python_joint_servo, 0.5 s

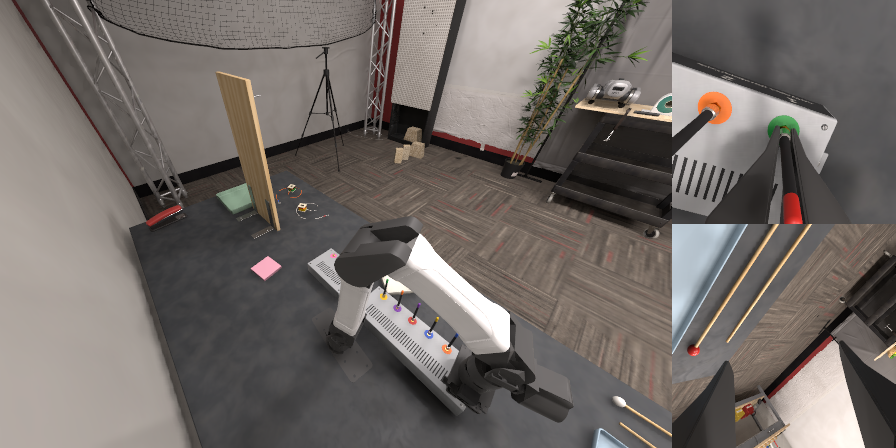R joints -9 -27 125 35 81 30, 363 -299 176, 74 4 -67, 37 81 46, 75. L joints 64 4 117 57 102 -100, 260 67 62, 21 6 -98, 27 -96 0, 8. Camera -112 70 656, 44 63 -64, 82 -57 0
right.servo_j([-0.156, -0.475, 2.181, 0.612, 1.415, 0.528])
right.gripper.move(0.075)
left.servo_j([1.123, 0.078, 2.035, 0.995, 1.787, -1.745])
left.gripper.move(0.008)

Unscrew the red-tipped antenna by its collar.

left.servo_j([1.095, 0.320, 1.744, 1.184, 1.769, -1.042])
left.gripper.move(0.000)
